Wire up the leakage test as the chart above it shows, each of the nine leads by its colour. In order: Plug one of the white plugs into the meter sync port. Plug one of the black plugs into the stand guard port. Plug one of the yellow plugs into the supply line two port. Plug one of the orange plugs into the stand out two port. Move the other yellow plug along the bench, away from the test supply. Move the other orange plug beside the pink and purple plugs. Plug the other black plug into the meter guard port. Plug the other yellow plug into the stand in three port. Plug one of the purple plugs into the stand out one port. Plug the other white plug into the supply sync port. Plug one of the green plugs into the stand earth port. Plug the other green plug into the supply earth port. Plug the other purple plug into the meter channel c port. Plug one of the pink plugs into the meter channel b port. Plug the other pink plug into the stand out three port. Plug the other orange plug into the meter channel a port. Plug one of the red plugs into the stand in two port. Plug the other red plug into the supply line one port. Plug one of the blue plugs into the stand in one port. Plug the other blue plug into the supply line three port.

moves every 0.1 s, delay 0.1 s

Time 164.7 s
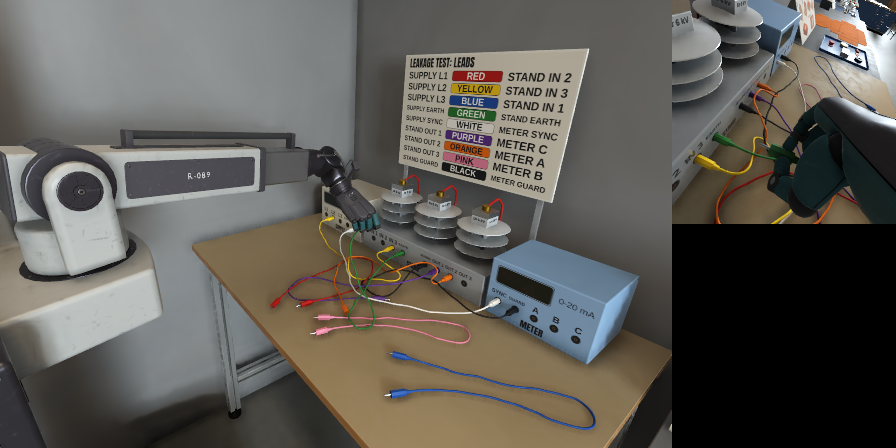C521 R521601496524594525558507419000t518536604i519558603m507533570r493528564l483531556e475550485

Rt502515491i503487491
Rt501510495i502491495m500500499l501500499
Rt501509495i502492495l501500500
hold
hold
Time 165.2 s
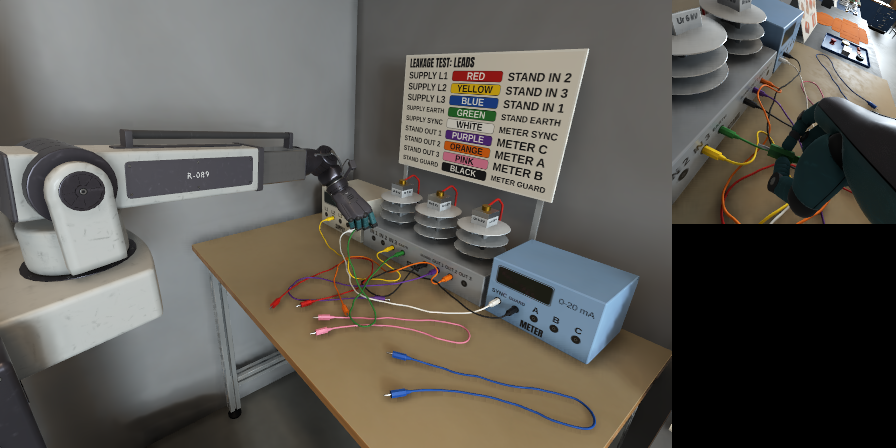C521 R520601497523594525558507419000t518536604i520558604m507532569r493528563l483531556e474549486

hold
R502501499
hold
hold
hold
B501505500
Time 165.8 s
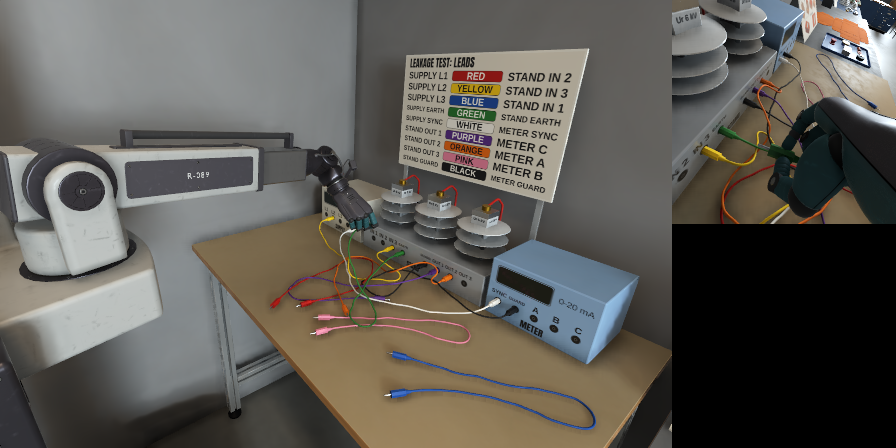C521 R521601497523594525558507419000t518536604i520558604m507532569r493528563l483531556e474550485

B504517500
B507531500
B509538499
B509536499
B506525500
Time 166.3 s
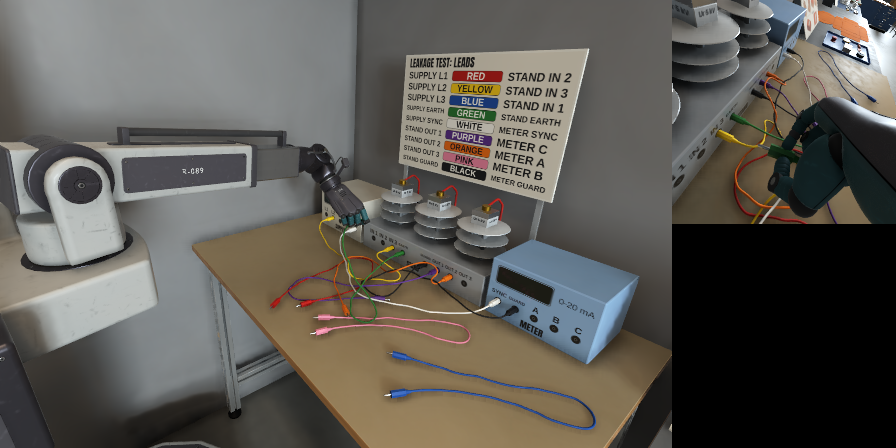C521 R513601508523594525558507419000t518536604i520558604m507532569r493528563l483531556e466550498

hold
Rt502509496m500500501l500500501
hold
hold
hold
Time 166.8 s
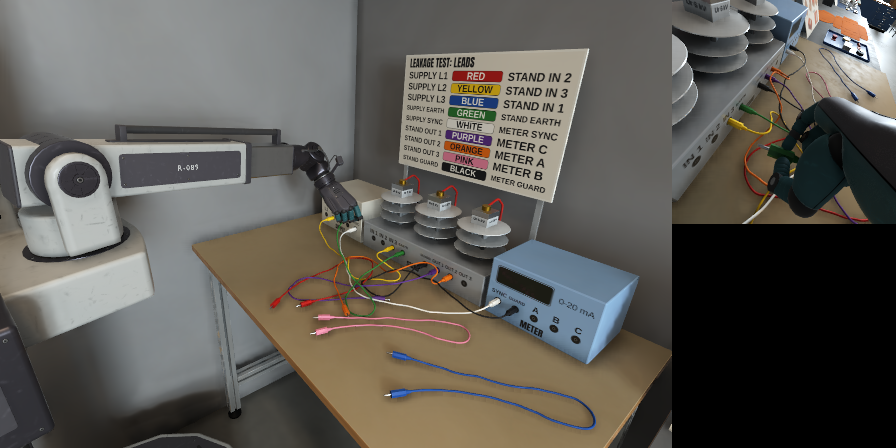C521 R511601511523594525558508419000t518536605i520558604m507532570r493528563l483531556e464550500

hold
hold
R497504507
R493509517
R489513528
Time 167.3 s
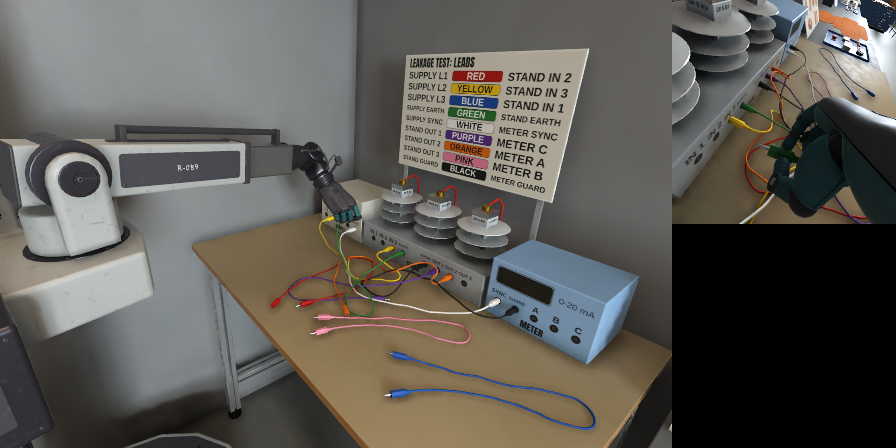C521 R510602514523594525558507419000t518536605i520558603m507532570r493528563l483531556e463551503

R487516536
R486519541
R485521544
R485521545500499501500
R487522545t503509495
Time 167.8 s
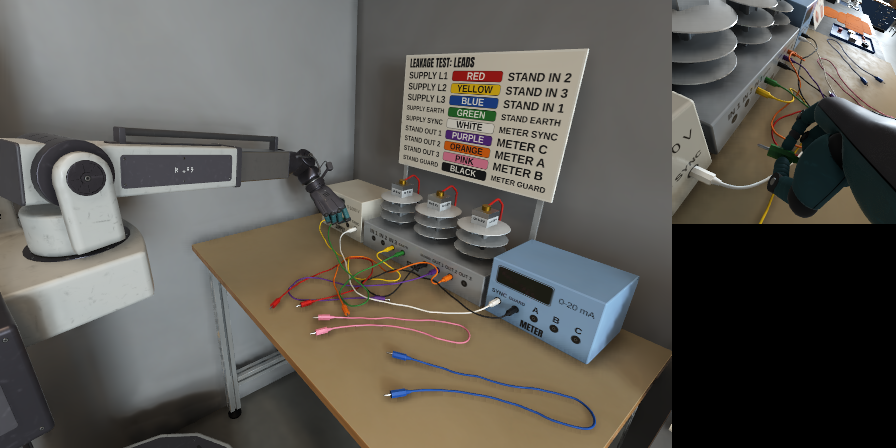C521 R502612534524594525558507419000t518536605i520558603m507532570r493528563l483531556e458560524

R492524540t503511494i501489494
R497525533t503510494i501490494
R503522522t502512493i501489493
R507518512t502514492i500487491
R506509504t502516491i502486490
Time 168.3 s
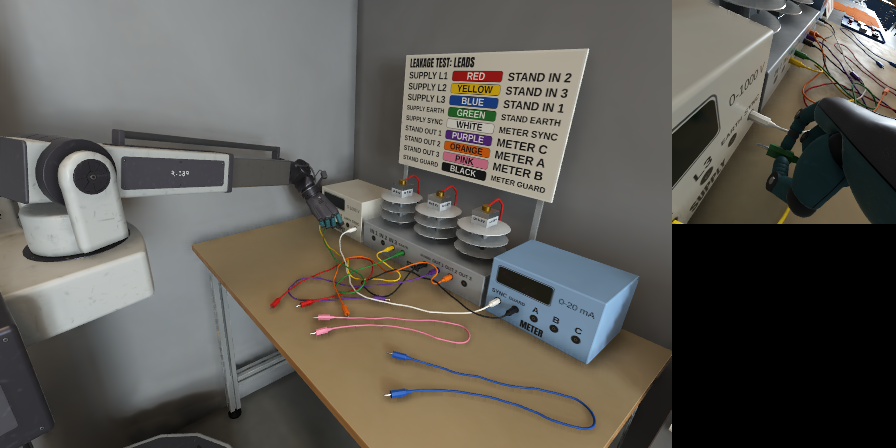C521 R499623551523594525558507419000t519536604i520558603m507532570r493528563l483531556e457569538

Rt502512494i502490494m500500499
R501500499t501509495i501492495
hold
hold
hold
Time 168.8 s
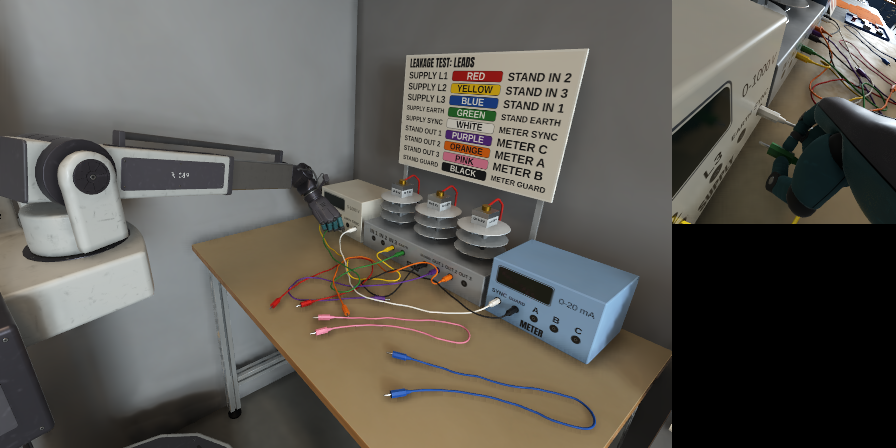C521 R500626552523594525559507419000t519536604i519558603m507532569r493528563l483531556e458572539

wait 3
R501500500500499499500
R503500501501497499500
R504501502501496498500
R505501502501497498500
R505501502501497499500
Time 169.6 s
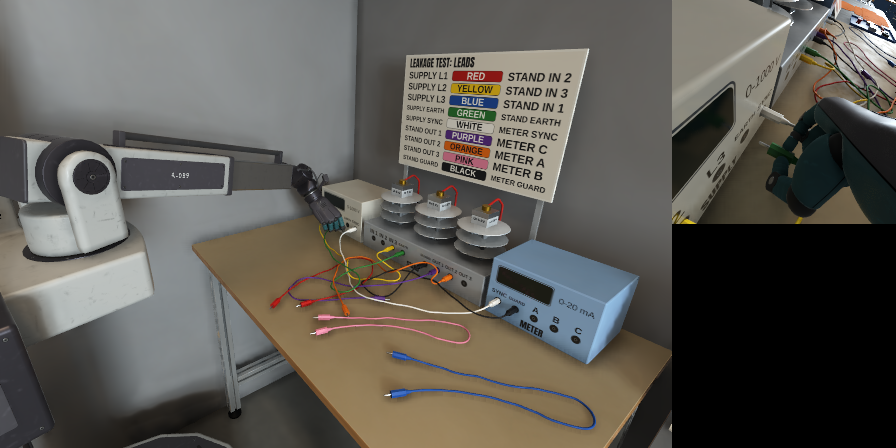C521 R501626553524593527562507422000t519536604i519558603m507532569r493528563l483531556e458572538

R504501501501498499500
R504500501501499499500
R505500502
R505500503
R505500503
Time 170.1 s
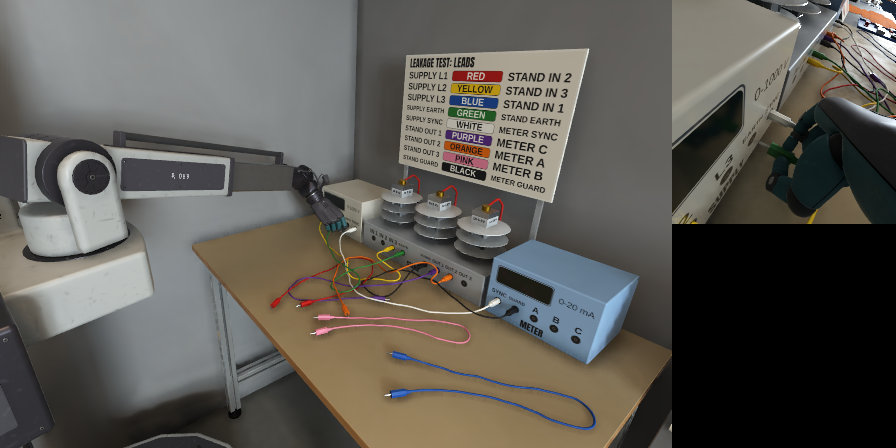C521 R503626554524593529564507424000t519536604i519558603m507532569r493528563l483531556e459573538

R505500503
R505500503
R505500503
R506500503
R505500502t501511494i502490494m500500501
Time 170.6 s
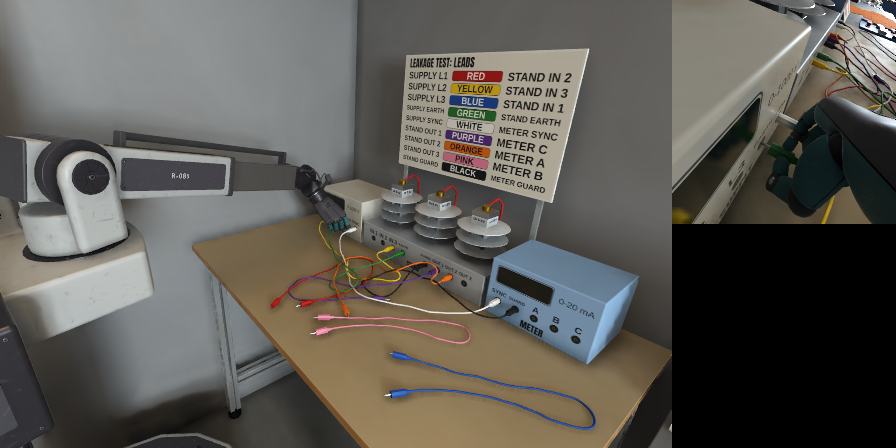C521 R505626556524593529564507423000t519536604i519558603m507532569r493528563l483531556e461573540

R504500502t502513493i503488492
R502500501t502515492i503487491
Rt502517490i503485489
Rt503518489i504484489
R503500502t503521486i504482486
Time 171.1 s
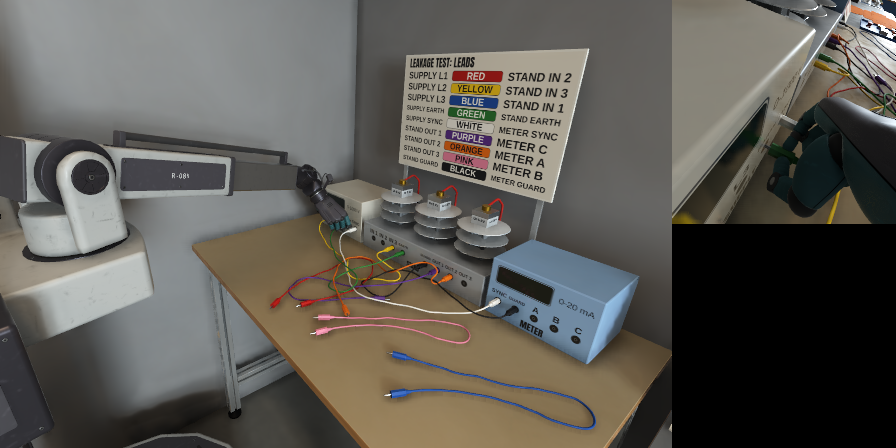C521 R506626556525593529564507423000t518536604i519558603m507532570r493528563l483531556e462573540

R504500504500502500500i504481486
R506500505500503500500t503522486
R507500507500503500500
R507501507500503501500
R507501508500503501500
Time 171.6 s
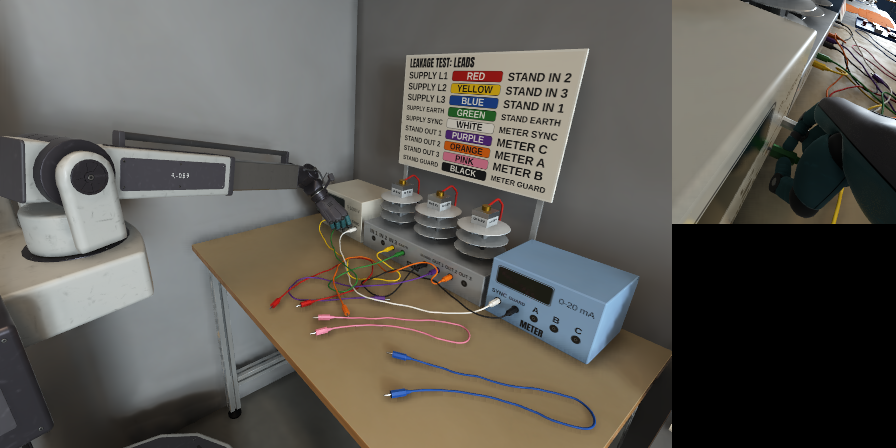C521 R507626557526592528561507421000t516537604i519558603m507532570r493528563l483531556e464573543

R506501507500503500500t504521485
R505501505500501500500
R504501503500499500500
R501501501500496501500
R500501499499495501500
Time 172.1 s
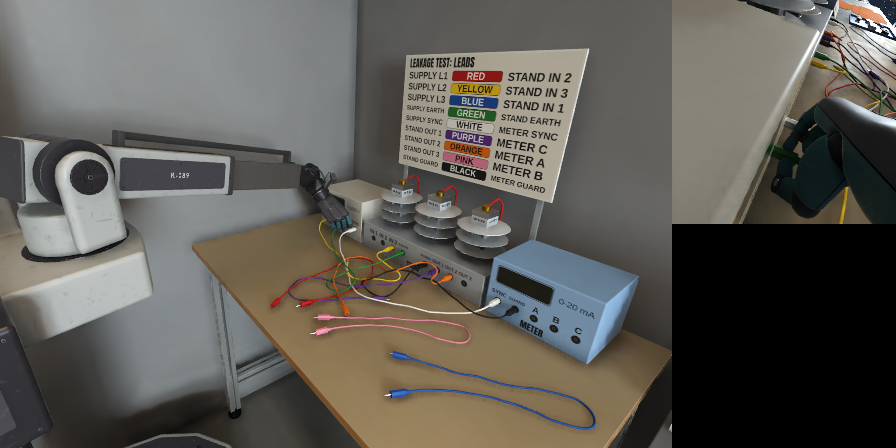C521 R508626558527592528559507419000t515537604i519558603m507532570r493528563l483531556e464573543

R499501498499495500500
R499500498500497500500
R499500499
hold
hold
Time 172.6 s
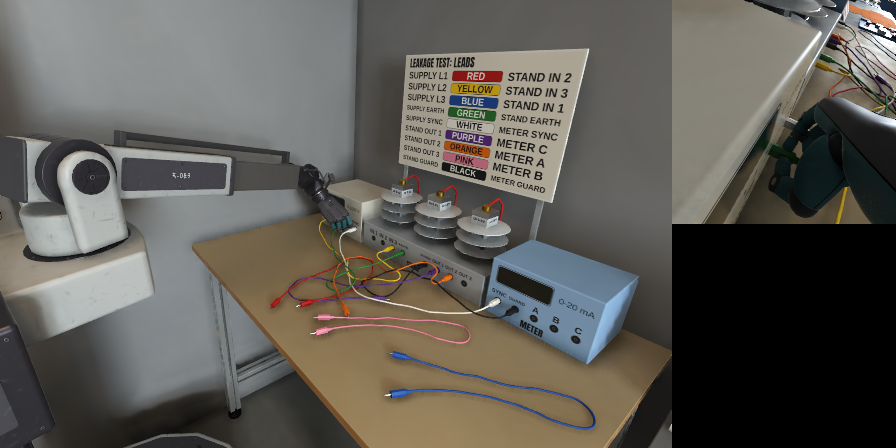C521 R508626557525593529563507422000t517537604i520558603m507532570r493528563l483531556e463573541

R500500500t501512493i502490494
Rt499500500i500499500r500500501
R500500500t500499500i499500500r500500499
Ri499500500r500500499
Rt500499499i500500499r500500499
R500498500t500499500i500501500
R498489498t500496499i500503500
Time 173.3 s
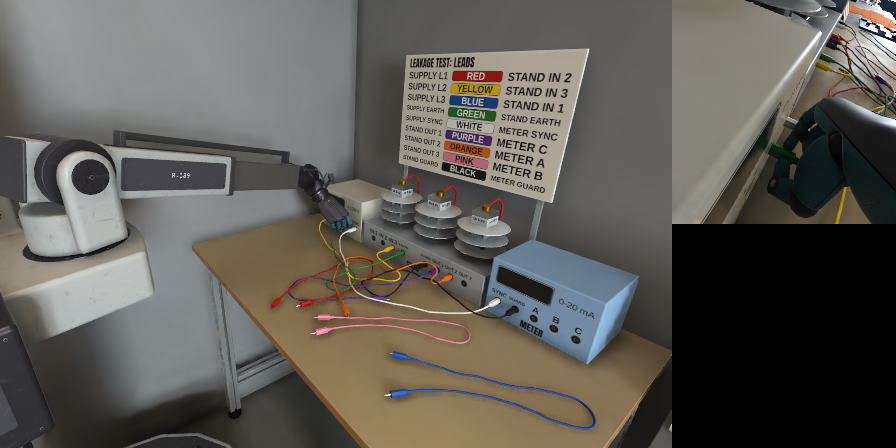C521 R507626558525593529563507423000t517534605i519560604m507532570r493528564l483531556e463573541

R494480494
R486477488500501500500t500498499i500502500m500500504r500500503l500500502
R480480483500504500500m500502509r499501506l500500505
R480487476500508500500t500501500i499501501m499502511l500501510
R483495470500512500500m499503510r499502509l500500506
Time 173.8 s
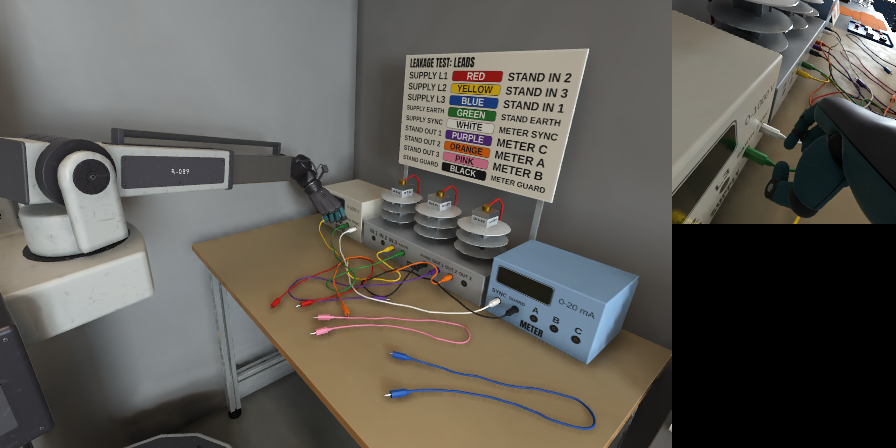C521 R500616550527592527558507419002t517531604i518563604m507534578r492529569l483531561e456564535

R486500467500516500500m500501503
R488501466500518500500m500501503r499502506l500500505
R489500466499518501500m500501503l500502506
R490500465499518501500
R491501465500519501500m500501503l500501502
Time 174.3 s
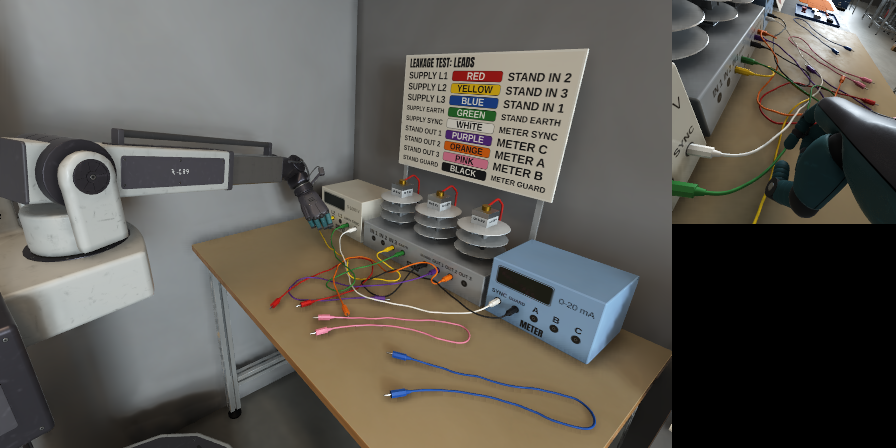C521 R493616532534592518531507405003t517532604i518564605m506535585r491532578l482532569e452563526

R491501465500519500500l500500502
R491501465499519501500
R490502465499518501500
R490502465499518501500
R491501465499516501500
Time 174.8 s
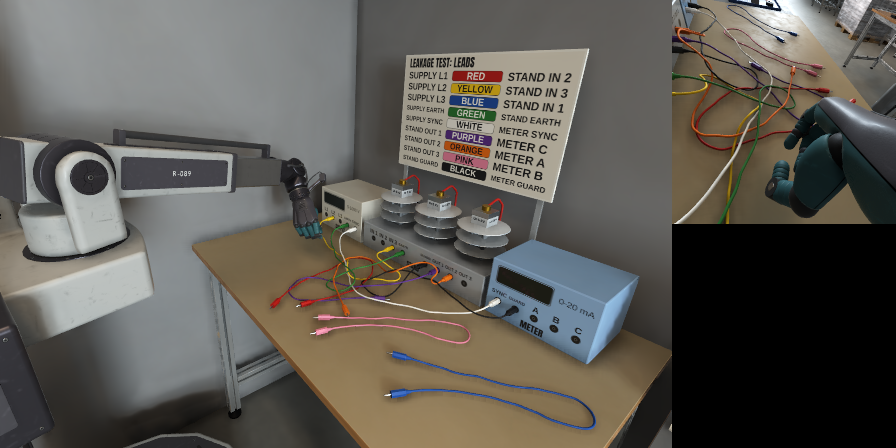C521 R487616512538592506498507400003t517532604i518564605m507536587r491532579l482532570e453563516

R493501469500512500500
R494501475500508500500
R497500486
R500500495
hold
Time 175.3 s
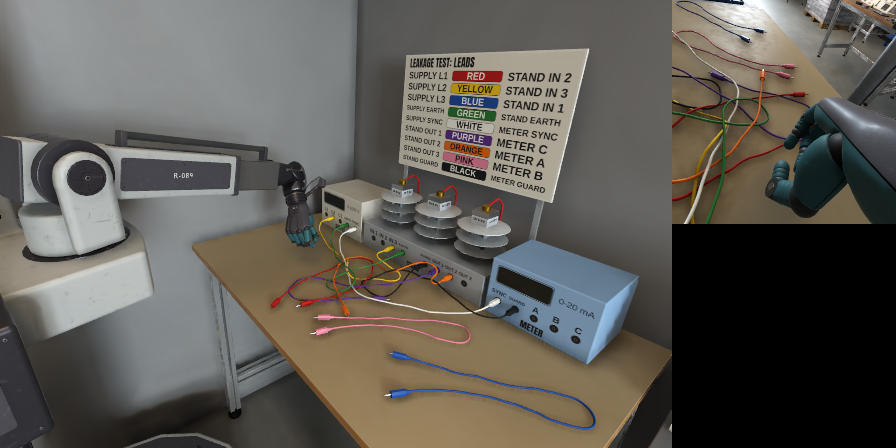C521 R484616502538592502486508401003t517532604i518564605m507536587r491532579l482532570e453563509

hold
hold
B499494500
B496482500
B494469500
B492458500
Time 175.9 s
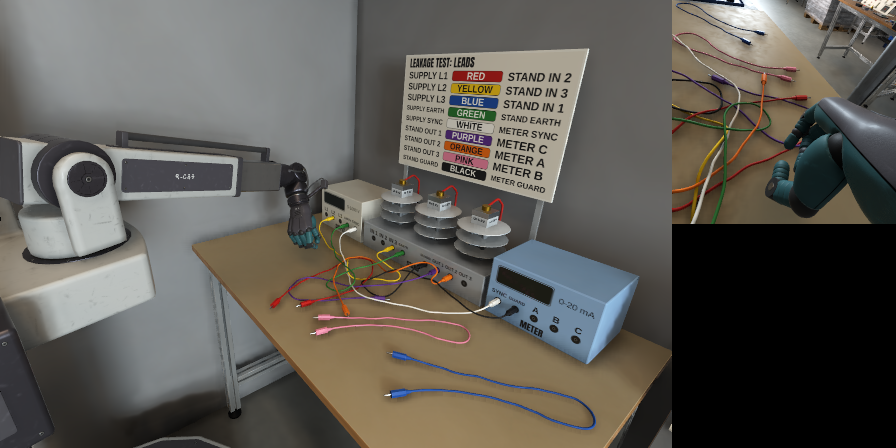C521 R488616496538592501486507401003t517532604i518564605m507536587r491532579l482532570e457563502

B490450500
B489445500
B489443500
B489445500
B489449500
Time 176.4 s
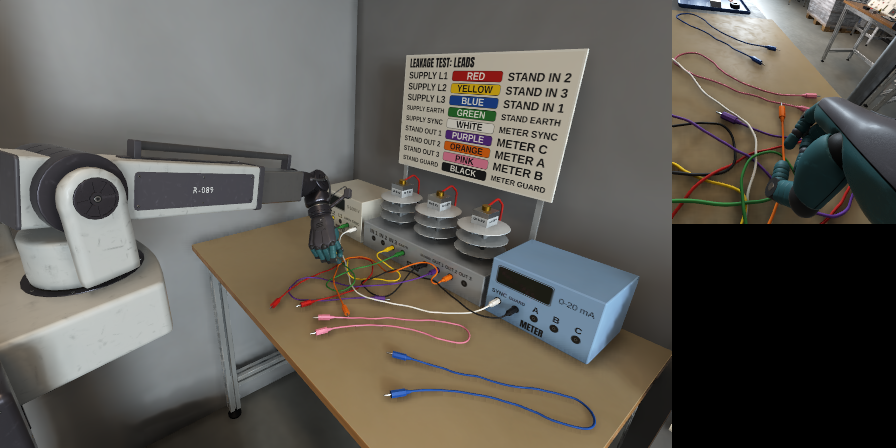C521 R506616472538592501486507401003t517532604i518564605m507536587r491532579l482532570e474563479

B491457500
B494467500
B496480500
hold
R499500502499501500500
